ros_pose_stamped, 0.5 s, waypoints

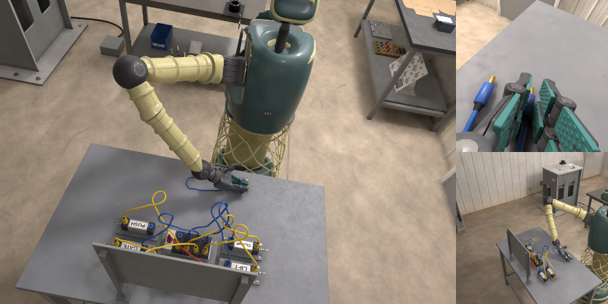R 510 -82 31, -7 83 -55, 100 9 0, 14. Base. Camera 1301 -244 1299, -61 5 -79, -6 99 11
pose: {position: {x: 0.5099, y: -0.0821, z: 0.0306}, orientation: {x: -0.595, y: -0.650, z: -0.320, w: 0.348}}
gripper: {position: 0.0136}
base: {forward: 0.0000, left: 0.0000, turn_left: 0.000}

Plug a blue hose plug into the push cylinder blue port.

pose: {position: {x: 0.5363, y: -0.1324, z: 0.0799}, orientation: {x: -0.557, y: -0.749, z: -0.220, w: 0.283}}
gripper: {position: 0.0087}
base: {forward: 0.0001, left: 0.0000, turn_left: 0.000}
